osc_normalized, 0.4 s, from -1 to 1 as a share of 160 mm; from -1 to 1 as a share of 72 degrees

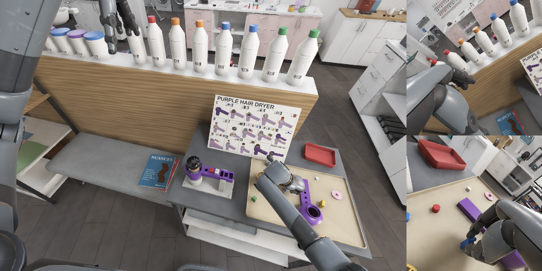R 502 -346 878, 3 -5 -100, 9 -99 6, 0, tips 16 35 123, 24 57 125, 6 44 70, -13 41 62. L 562 251 1471, 0 0 -100, -100 0 0, 96, tips 17 13 122, 29 -106 123, 6 -107 125, -18 -107 121. Base. Camera 128 8 1625, 66 7 -75, 10 -99 0

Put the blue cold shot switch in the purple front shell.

[0.000, 0.000, 0.021, 0.000, 0.000, 0.000, 0.99, 0.000, 0.000, 0.000, 0.000, 0.000, 0.000, 0.000, 0.001, -0.021, 0.000, 0.003, -0.020, 0.000, 0.000, 0.000, 0.000, 0.000, 0.000, -1.00, 0.000, 0.000, 0.000, 0.000, 0.000, 0.000, 0.000, 0.000, 0.000, 0.000, 0.000, 0.000, 0.000, 0.000, 0.000]
